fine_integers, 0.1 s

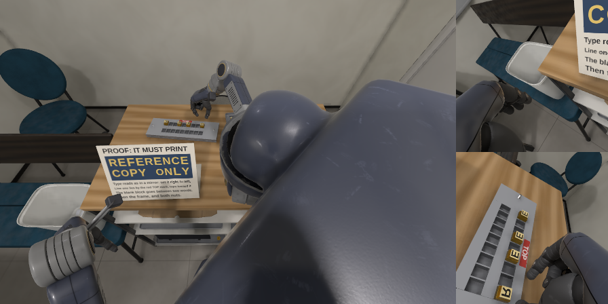R 451 -547 78, 0 5 -100, 98 19 1, 15, tips 15 26 125, 16 69 126, 6 43 74, -10 40 66, -22 39 59. L 428 3 97, 0 0 -100, -100 0 0, 96, tips 15 12 123, 21 -106 124, 4 -106 125, -13 -107 122, -28 -104 102. Base. Head -62 54. Camera 67 -67 639, 27 -52 -81, -88 -47 0
45128,-54749,7818,-19787,-23972,-636,1550,1522,2555,12476,1555,6862,12569,625,4348,7410,-1017,4046,6600,-2159,3903,5944,42823,335,9706,22212,-22212,-48,9600,1502,1198,12309,2112,-10566,12424,401,-10620,12530,-1256,-10690,12154,-2816,-10436,10223,0,0,0,-10832,9431

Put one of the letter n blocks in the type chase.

41159,-57241,8013,-21951,-22113,-505,1545,1538,2548,12473,1547,6849,12565,617,4338,7342,-1020,4046,6614,-2093,3914,5861,42837,350,9705,22206,-22202,-54,9600,1502,1197,12309,2112,-10565,12424,401,-10619,12530,-1256,-10690,12154,-2816,-10435,10223,17,6,4,-10812,9423
